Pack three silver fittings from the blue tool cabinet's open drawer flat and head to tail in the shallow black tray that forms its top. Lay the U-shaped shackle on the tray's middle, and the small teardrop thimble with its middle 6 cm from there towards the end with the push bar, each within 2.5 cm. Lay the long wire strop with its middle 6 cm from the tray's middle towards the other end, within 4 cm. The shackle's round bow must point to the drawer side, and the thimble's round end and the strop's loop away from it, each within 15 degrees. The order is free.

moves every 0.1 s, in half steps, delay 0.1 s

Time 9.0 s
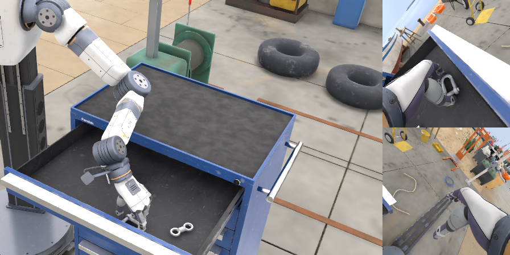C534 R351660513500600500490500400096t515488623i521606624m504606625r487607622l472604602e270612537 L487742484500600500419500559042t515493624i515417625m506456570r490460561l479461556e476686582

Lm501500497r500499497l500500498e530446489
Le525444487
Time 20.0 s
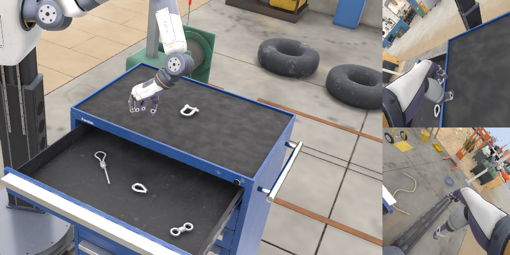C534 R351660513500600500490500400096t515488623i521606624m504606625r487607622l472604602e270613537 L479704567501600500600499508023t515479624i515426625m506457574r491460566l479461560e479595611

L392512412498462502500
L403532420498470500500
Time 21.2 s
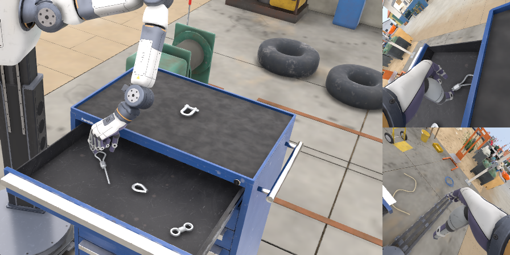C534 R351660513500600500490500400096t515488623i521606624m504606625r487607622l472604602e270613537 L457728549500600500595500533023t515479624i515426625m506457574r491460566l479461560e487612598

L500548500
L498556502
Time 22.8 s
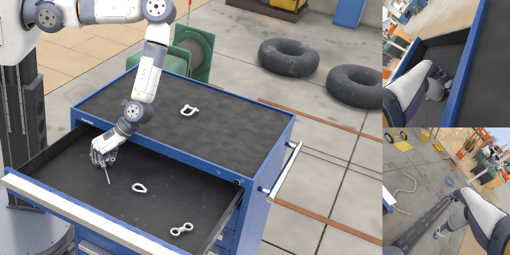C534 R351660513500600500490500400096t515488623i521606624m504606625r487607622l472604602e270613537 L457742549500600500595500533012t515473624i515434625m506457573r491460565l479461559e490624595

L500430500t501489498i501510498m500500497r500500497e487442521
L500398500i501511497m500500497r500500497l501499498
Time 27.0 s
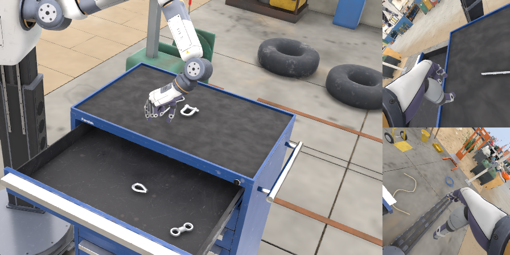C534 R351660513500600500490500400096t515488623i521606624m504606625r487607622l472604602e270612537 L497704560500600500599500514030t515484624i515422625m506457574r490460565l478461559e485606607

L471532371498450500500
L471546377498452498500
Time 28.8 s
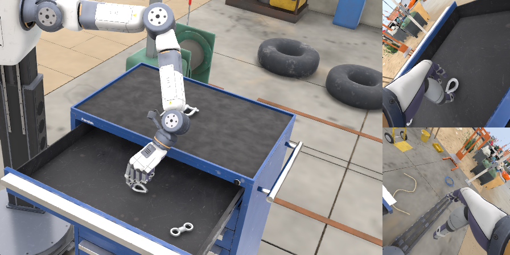C534 R351660513500600500490500400096t515488623i521606624m504606625r487607622l472604602e270612537 L489739525500600500579500561030t515484624i515422625m506456574r490460566l478460559e492636592

L498514500
L498508500
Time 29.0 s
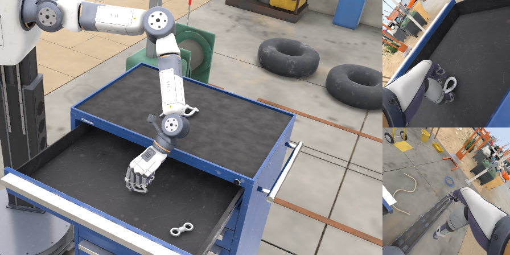C534 R351660513500600500490500400096t515488623i521606624m504606625r487607622l472604602e270612537 L489741525500600500579500562027t515483624i515424625m506456574r490460566l478460559e492637592

L500504500t500496500i500504500
Li500504500
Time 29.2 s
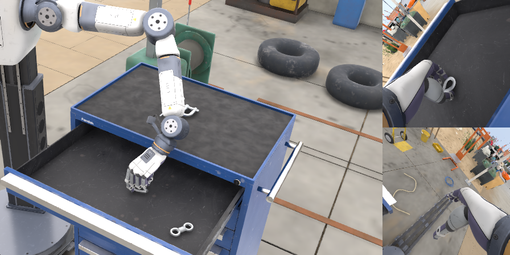C534 R351660513500600500490500400096t515488623i521606624m504606625r487607622l472604602e270612537 L489742525500600500579500562024t515480624i515426625m506456574r490460566l478460559e492638592

Lt500497500i500504500
Lt500497500i500504500
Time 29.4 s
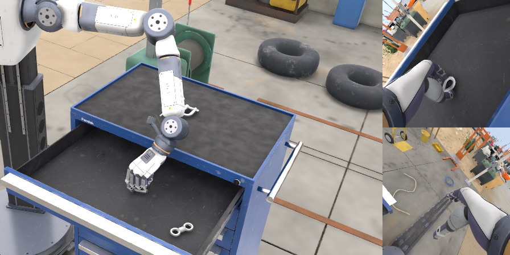C534 R351660513500600500490500400096t515488623i521606624m504606625r487607622l472604602e270612537 L489742525500600500579500561020t515478624i515429625m506456574r490460566l478460559e492638592

Lt500496500i500504500
Lt499500500i500501500
Lt501492498i501508498m500500499r500500499l501500499
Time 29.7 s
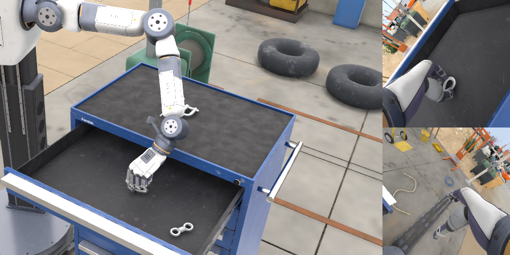C534 R351660513500600500490500400096t515488623i521606624m504606625r487607622l472604602e270612537 L489742525500600500579500561019t515477624i515430626m506456574r490460566l478460559e492638592

L500486500t501484496i502516496m500500497r500500497l501500497
L500462500t502479494i502520494
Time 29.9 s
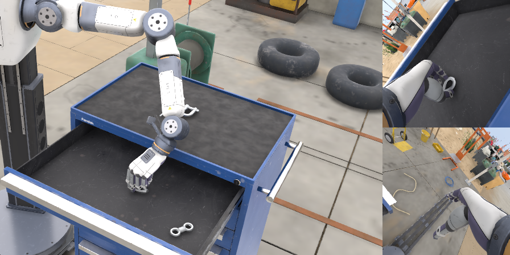C534 R351660513500600500490500400096t515488623i521606624m504606625r487607622l472604602e270612537 L489742525500600500579500561018t515476624i516431625m506456573r490460565l479460559e492637592

L504426506500510500500m500500497r500500497
L511396516500526500500t502479495i503520494m500500497r500500497l500500498
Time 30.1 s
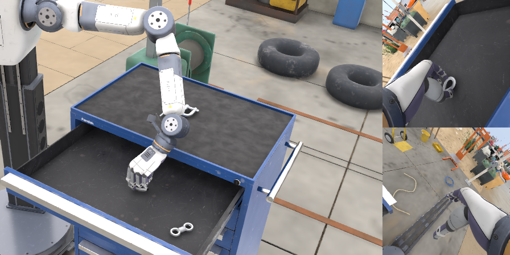C534 R352660513500600500490500400096t515488623i521606624m504606625r487607622l472604602e270612537 L489737525500600500579500561016t515475624i515432625m506456571r490460563l479460556e491632593

L523382533500544500500i503520494m500500497l500500498e491432522
L538388554500554500500m500500497r500500497l500499498e491444524
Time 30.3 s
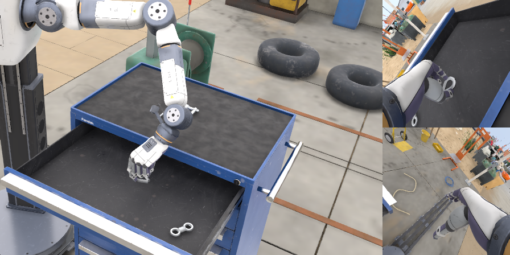C534 R351660513500600500490500400096t515488623i521606624m504606625r487607622l472604602e270612537 L490726527500600500585500552016t515475624i516432625m506456569r490460561l479460555e491624595

L555404576500560500500m500500497r500500497l500499498
L566426593502566502500
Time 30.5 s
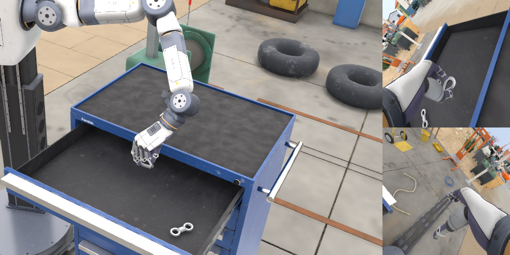C534 R351660513500600500490500400096t515488623i521606624m504606625r487607622l472604602e270613537 L494714533501600499594500534016t515475624i515432625m506456568r491460560l479460554e490619598

L574450605502570502500m500500497r499499497l500499498
L577470611502572500500
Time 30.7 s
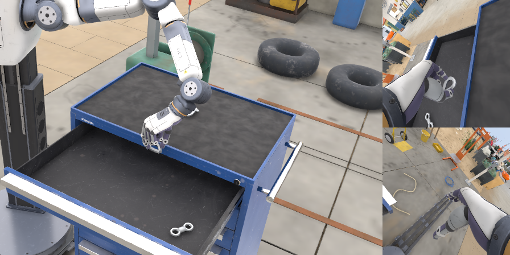C534 R351660513500600500490500400096t515488623i521606624m504606625r487607622l472604602e270613537 L501707543500600499599500511016t515475624i515432625m506456566r491460558l479459553e489617599

L577486609502570500500
L574496605502568500500t501480494m500499498r500499499l500499499
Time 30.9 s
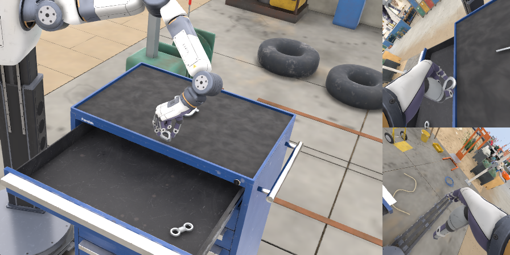C534 R351660513500600500490500400096t515488623i521606624m504606625r487607622l472604602e270613537 L509705554500600499599499486016t515475624i515432625m506456564r490459557l478459552e489616600

L572502605502564500500
L575506609502562500500
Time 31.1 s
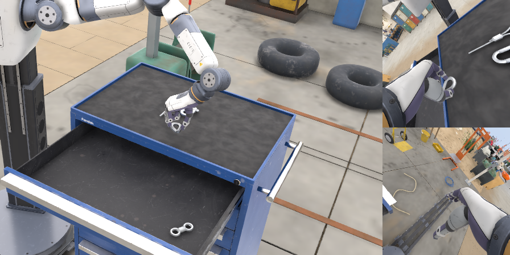C534 R351660513500600500490500400096t515488623i521606624m504606625r487607622l472604602e270613537 L516704564500600499593500464016t515475624i515432625m506456563r490458557l478458552e489616600

L581510615502562500500r500498499
L581514615502558500500
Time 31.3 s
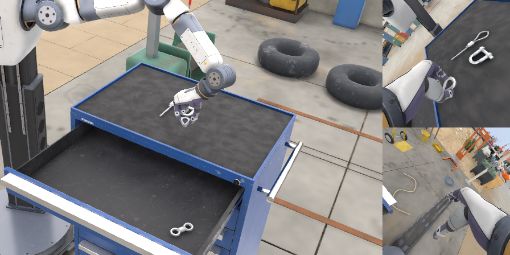C534 R351660513500600500490500400096t515488623i521606624m504606625r487607622l472604602e270613537 L524705575500600499584500445017t515475624i515432625m506455563r490458556l478458551e489616600

L570524601502546498500
L553538578502530498500
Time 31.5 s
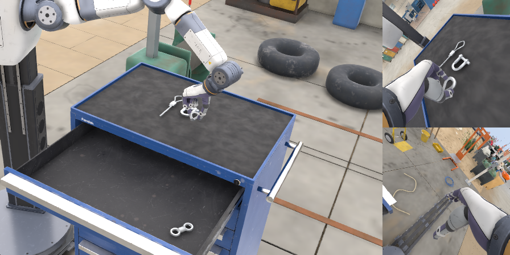C534 R351660513500600500490500400096t515488623i521606624m504606625r487607622l472604602e270613537 L531706587499600499572500430017t515475624i515432625m506455563r490457556l478458551e489616601

L534544549502516498500
L517542521502508500500
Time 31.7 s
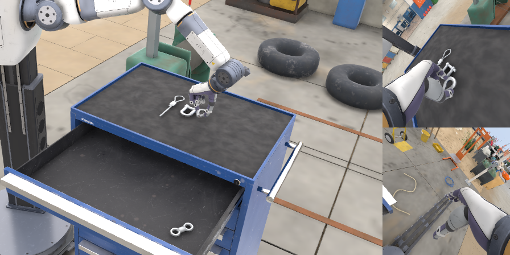C534 R351660513500600500490500400096t515488623i521606624m504606625r487607622l472604602e270613537 L536710594500600499565500424017t515475624i515432625m506455563r490457556l478458551e490619600

L504528506
L500514500
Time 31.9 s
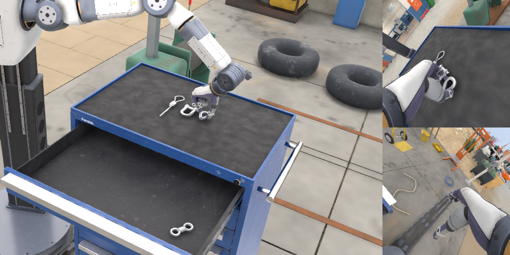C534 R351660513500600500490500400096t515488623i521606624m504606625r487607622l472604602e270613537 L537714595499600500564500423017t515475624i515432625m506455563r490457556l478458551e490622600

hold
hold
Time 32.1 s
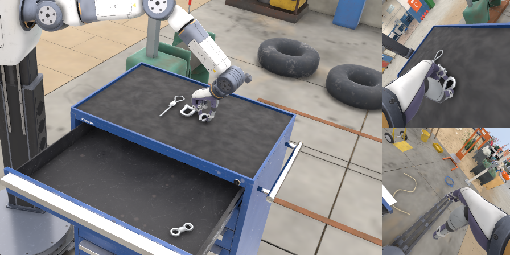C534 R351660513500600500490500400096t515488623i521606624m504606625r487607622l472604602e270613537 L538715595500600500564500423017t515475624i515432625m506455563r490457556l478458551e490622599

hold
L500502500t501485496i503516496
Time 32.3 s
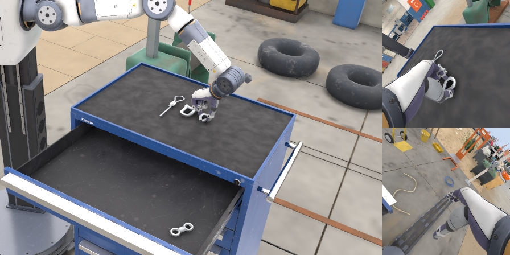C534 R351660513500600500490500400096t515488623i521606624m504606625r487607622l472604602e270612537 L537715595500600500564500423017t515475624i515432625m506455563r490457556l478458551e490622599

L500504500t500495499i501505499
Lt500501500i500499500
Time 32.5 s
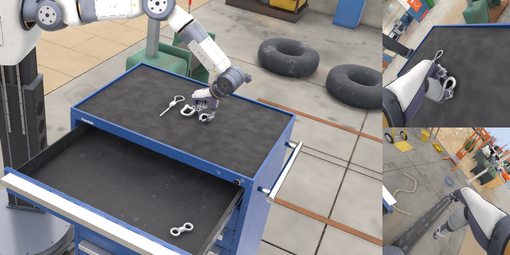C534 R351660513500600500490500400096t515488623i521606624m504606625r487607622l472604602e270612537 L538715595500600500564500423017t515475624i515431625m506455563r490457556l478458551e490622599

L498500500t500503500i499497500
L500482500t500504500i499496500
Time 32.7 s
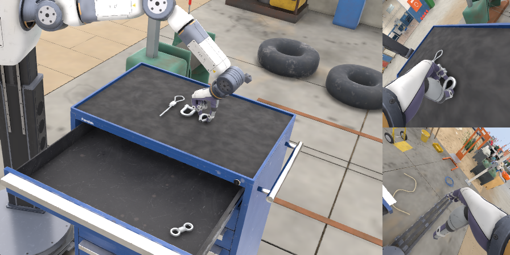C534 R351660513500600500490500400096t515488623i521606624m504606625r487607622l472604602e270612537 L537715595500600500564500423019t515477624i515430625m506455563r490457556l478458551e490622599

L500456500t500501500i500499500
L496422500t500507500i500493500m500501502r500501502l500501501
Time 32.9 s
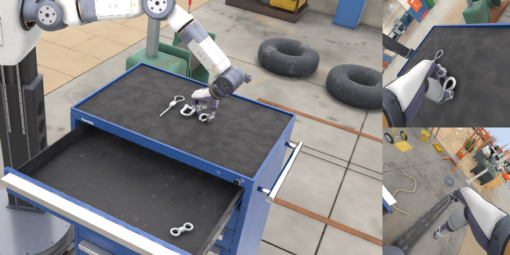C534 R352660513500600500490500400096t515488623i521606624m504606625r487607622l472604602e270613537 L537713595500600500564500423022t515479624i515428625m506455563r490457556l478458551e490619600

L486398503t500517500i500484500m500501506r500502504l500502503
L470388505i500484500r500504505l501502506e467416535
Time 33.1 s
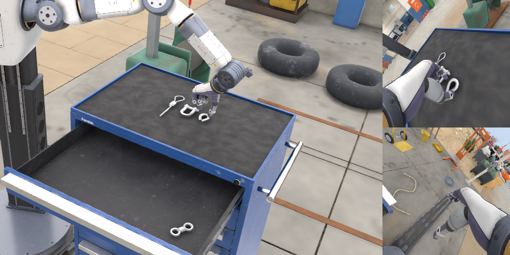C534 R352660513500600500490500400096t515488623i521606624m504606625r487607622l472604602e270612537 L537705595500600500564500423026t515481624i515425625m506456564r490457557l478458552e487612602

L454400508m500500506r500502506l500501503
L446432510m500500506r500500504l501502503
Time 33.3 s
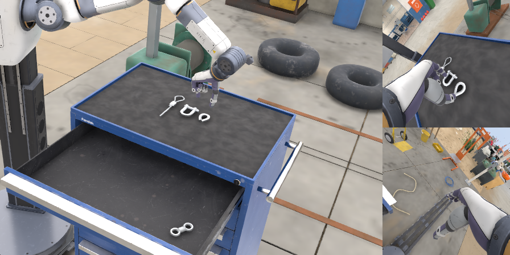C534 R351660513500600500490500400096t515488623i521606624m504606625r487607622l472604602e270613537 L533693596500600500564500423044t515493624i515413625m506456568r490460560l478460555e484603606

L448466508r500499503l501501503
L468490505r500500502l501501503
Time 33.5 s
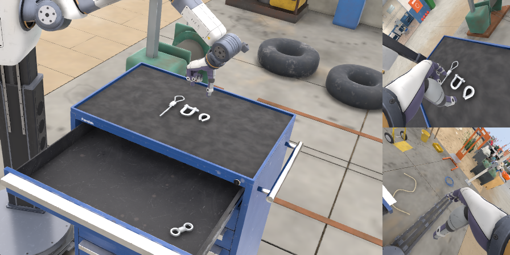C534 R351660513500600500490500400096t515488623i521606624m504606625r487607622l472604602e270613537 L528687597500600500564500423047t515496624i515411625m506456572r490460563l478461556e480597609

Lm500500502r500500502
L500502500m500500501r500500502l500500501
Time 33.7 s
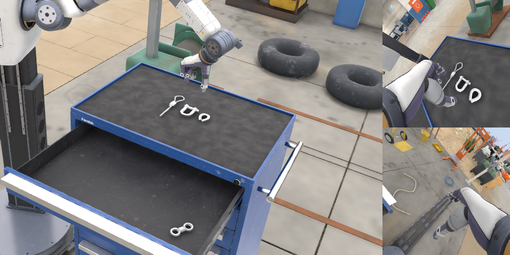C534 R351660513500600500490500400096t515488623i521606624m504606625r487607622l472604602e270613537 L525686597500600500564500423047t515496624i515411625m506456573r490460564l479461558e479596609

Ll500500501
hold
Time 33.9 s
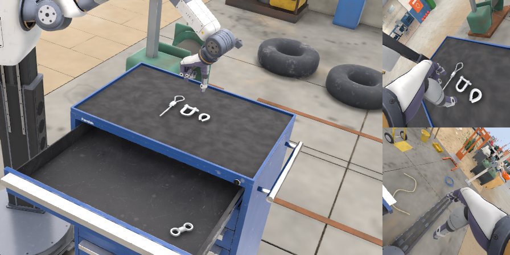C534 R351660513500600500490500400096t515488623i521606624m504606625r487607622l472604602e270613537 L525686597500600500564500423047t515496624i515411625m506456574r490459565l479461559e480596609

hold
hold
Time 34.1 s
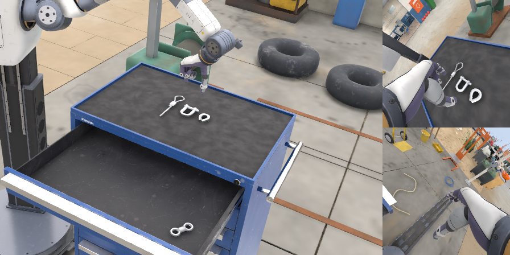C534 R351660513500600500490500400096t515488623i521606624m504606625r487607622l472604602e270613537 L525686597500600500564500423047t515496624i515411625m506456574r490459566l479461560e480596609

hold
hold
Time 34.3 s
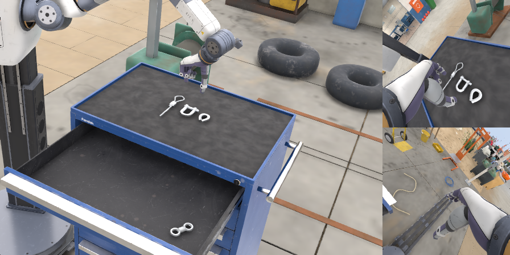C534 R351660513500600500490500400096t515488623i521606624m504606625r487607622l472604602e270613537 L525686597500600500564500423047t515496624i515411625m506456574r490459566l479461560e480596609

hold
hold
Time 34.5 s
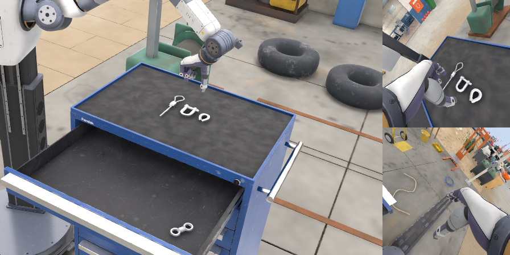C534 R351660513500600500490500400096t515488623i521606624m504606625r487607622l472604602e270613537 L525686597500600500564500423047t515496624i515411625m506456574r490459566l479461560e480596609

hold
hold
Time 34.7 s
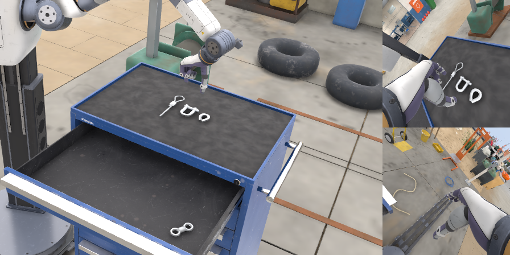C534 R351660513500600500490500400096t515488623i521606624m504606625r487607622l472604602e270613537 L525686597500600500564500423047t515496624i515411625m506456574r490459566l479461560e480596609

hold
hold
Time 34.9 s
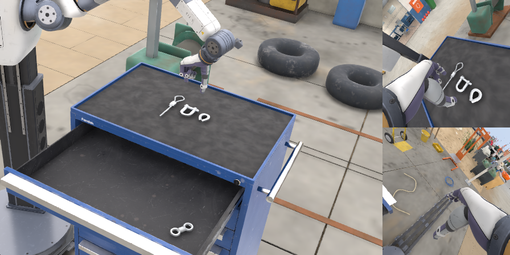C534 R351660513500600500490500400096t515488623i521606624m504606625r487607622l472604602e270613537 L525686597500600500564500423047t515496624i515411625m506456574r490459566l479461560e480596609

done
